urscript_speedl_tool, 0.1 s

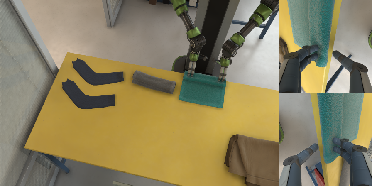R 291 1515 962, -15 77 -62, -17 -64 -75, 35, tips 0 -26 145, 12 25 147, -12 26 146. L 484 1515 916, -14 77 -63, 17 64 75, 34, tips 0 26 145, 12 -25 147, -12 -25 146. Base. Camera 2328, -3 88 47, 100 3 0

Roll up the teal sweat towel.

speedl(in_tool([-0.001, -0.018, -0.006, -0.48, -0.01, 0.01]), a=5) # right
rq_move(188) # right
set_thumb([0.000, 0.000, 0.000]) # right
set_index([0.000, 0.000, 0.000]) # right
set_middle([0.000, 0.000, 0.000]) # right
speedl(in_tool([-0.001, 0.023, -0.002, 0.48, -0.01, 0.00]), a=5) # left
rq_move(188) # left
set_thumb([0.000, 0.000, 0.000]) # left
set_index([0.000, 0.000, 0.000]) # left
set_middle([0.000, 0.000, 0.000]) # left
set_base([0.000, 0.000, 0.00])
